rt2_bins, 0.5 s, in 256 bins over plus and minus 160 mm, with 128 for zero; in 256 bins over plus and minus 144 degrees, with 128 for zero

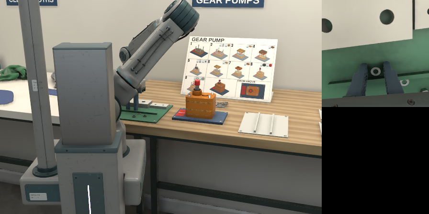R 403 -60 12, 0 0 -100, -34 -94 0, 25. Camera -1068 -212 492, 95 2 -31, 2 -100 -1

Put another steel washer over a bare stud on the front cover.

0 128 127 138 128 128 128 255
